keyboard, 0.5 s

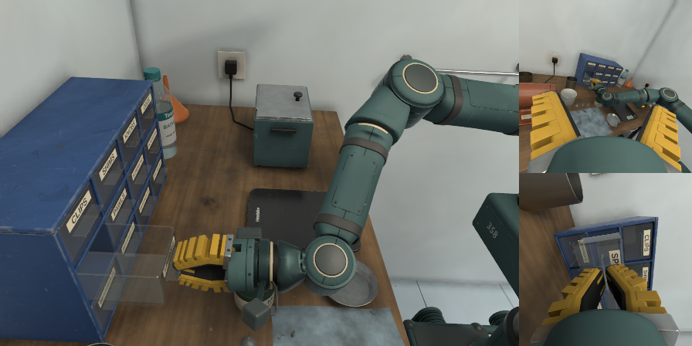R -88 400 314, -100 5 3, -5 -100 0, 1. L 336 163 50, -84 7 54, 52 -21 83, 87. Camera 525, 2 61 80, 100 -4 0

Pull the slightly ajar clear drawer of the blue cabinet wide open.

R> d19 x1
